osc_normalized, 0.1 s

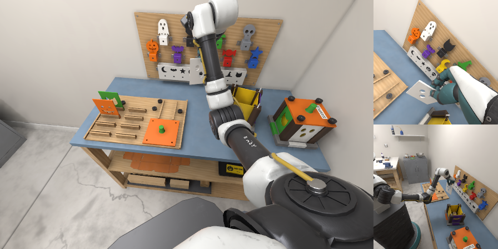R 591 -402 323, 5 -2 -100, 93 -35 5, 0, tips 16 41 124, 25 53 125, 8 54 124, -9 41 58, -21 38 54. Base. Head -29 49. Camera 79 -42 641, 55 -31 -78, -48 -88 2

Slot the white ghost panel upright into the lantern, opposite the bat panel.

[-0.037, -0.055, 0.003, -0.003, -0.001, 0.115, 1.00, 0.000, 0.000, 0.000, 0.000, 0.000, 0.000, 0.000, 0.000, 0.000, 0.000, 0.000, 0.000, 0.000, 0.000, 0.000, 0.000, 0.000, 0.000, 0.000, 0.000]
